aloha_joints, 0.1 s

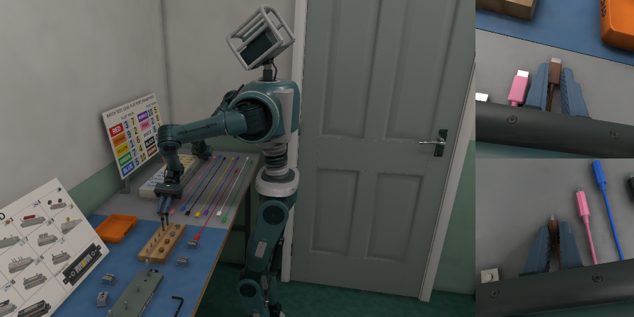R joints 74 46 -117 92 50 -90 -28, 423 -403 16, 1 -69 -72, -100 -1 -1, 13. L joints 77 6 -132 75 75 -102 -9, 417 221 15, -1 84 -54, 100 1 0, 16. Torso joints 497. Base. Camera -149 1355 711, 20 -91 -36, -98 -21 0
[1.345, 0.103, -2.305, 1.314, 1.307, -1.772, -0.166, 0.14, 1.290, 0.803, -2.034, 1.604, 0.876, -1.577, -0.494, 0.12, 0.497, 0.000, 0.000, 0.000]

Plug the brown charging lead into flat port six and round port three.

[1.343, 0.104, -2.306, 1.307, 1.301, -1.760, -0.169, 0.00, 1.287, 0.801, -2.032, 1.595, 0.874, -1.563, -0.497, 0.00, 0.496, 0.000, 0.000, 0.000]
